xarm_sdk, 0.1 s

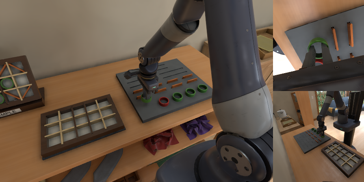R 473 42 73, 1 0 -100, 100 0 1, 18. Base. Camera 6 302 605, 67 -30 -68, -41 -91 0
arm.set_servo_cartesian([473.3, 42.1, 72.5, 179.6, 0.2, 89.9])
arm.set_gripper_position(139)
base.move(0.0, 0.0, 0.0)

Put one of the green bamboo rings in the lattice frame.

arm.set_servo_cartesian([476.9, 89.8, 87.0, 179.6, 0.1, 89.9])
arm.set_gripper_position(193)
